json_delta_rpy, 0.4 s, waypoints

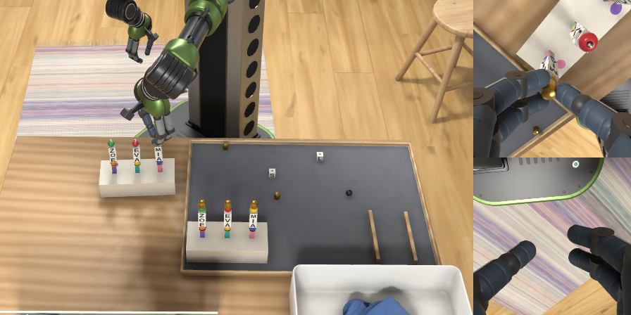R 74 -199 641, 0 -1 -100, 100 0 0, 27, tips 0 -23 145, 12 22 147, -12 22 147. L 562 358 985, 0 0 -100, -18 -98 0, 4, tips 0 11 145, 12 -10 146, -12 -9 146. Base. Camera 1330 1181 2102, -54 -42 -73, -63 78 2

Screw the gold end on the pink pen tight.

{"right": {"position": {"x": -0.3, "y": 0.0, "z": 0.0}, "thumb": {"thumb_x": 0.0, "thumb_y": -0.3, "thumb_z": 0.1}, "index": {"index_x": 0.0, "index_y": -0.4, "index_z": 0.4}, "middle": {"middle_x": 0.0, "middle_y": -0.4, "middle_z": 0.4}}, "left": {"position": {"x": -0.1, "y": -0.1, "z": 0.8}, "rotation": {"roll": 0.0, "pitch": 0.1, "yaw": -2.9}, "grip": 0.00, "thumb": {"thumb_x": 0.0, "thumb_y": -7.7, "thumb_z": -3.6}, "index": {"index_x": 0.0, "index_y": 4.9, "index_z": -1.8}, "middle": {"middle_x": 0.0, "middle_y": 5.0, "middle_z": -2.0}}, "base": {"forward": 0.1, "left": 0.1, "turn_left": 0.0}}
